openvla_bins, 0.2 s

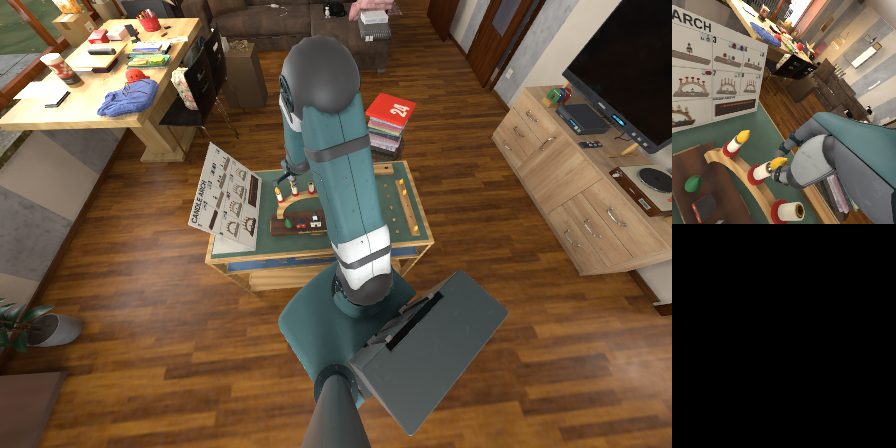R -167 -162 860, 0 49 87, -44 -78 44, 3, tips 10 34 125, 20 59 126, 6 45 70. Base. Camera 1709, 0 -50 -87

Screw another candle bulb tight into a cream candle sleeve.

128 128 128 128 128 128 0 129 128 128 127 128 128 128 128 128 128 128 128
